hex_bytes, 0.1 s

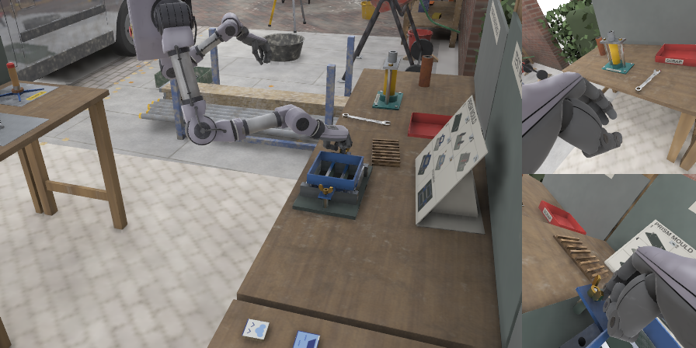R 260 809 1547, 34 94 9, 90 -35 25, 0, tips 21 44 80, 21 52 126, 5 43 74, -11 40 66, -27 38 59. L -5 679 2191, 25 93 -28, -82 5 -56, 20, tips 16 -30 124, 22 -65 125, 5 -64 126, -12 -65 122, -32 -65 109. Base. Camera 890, -1 50 87, 100 3 0

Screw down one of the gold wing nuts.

800800800800800800FFF800800800800800800800800800800800800800800800800800800800800800CA6800800800800800800800800800800800800800800800800800800
